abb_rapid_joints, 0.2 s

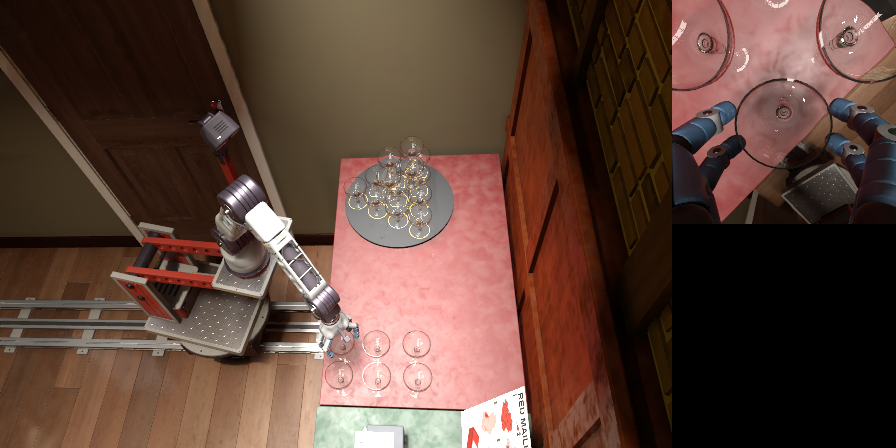R joints 29 23 118 -2 31 99, 752 -248 111, 11 -8 -99, -59 -81 0, 84, tips 18 -51 147, 18 49 147, -18 50 147, -18 -48 146. Torso joints 312. Base. Camera 1168 -876 1852, -27 50 -82, 95 28 -13
MoveAbsJ [28.7,23.3,117.6,-2.3,31.5,99.0], vmax, fine, tool0;
g_MoveTo 83.5;
Set_thumb [18.1,-50.6,146.6];
Set_index [18.4,48.9,146.7];
Set_middle [-18.4,49.9,146.8];
Set_ring [-18.4,-47.9,146.3];
Set_torso [312.2];
Set_base [0.0,0.0,0.0];

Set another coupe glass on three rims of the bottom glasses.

MoveAbsJ [28.7,23.7,117.8,-2.4,30.8,99.0], vmax, fine, tool0;
g_MoveTo 72.8;
Set_thumb [18.1,-45.5,146.6];
Set_index [18.4,44.6,146.7];
Set_middle [-18.4,42.1,146.8];
Set_ring [-18.4,-44.5,146.3];
Set_base [0.0,-0.1,0.0];
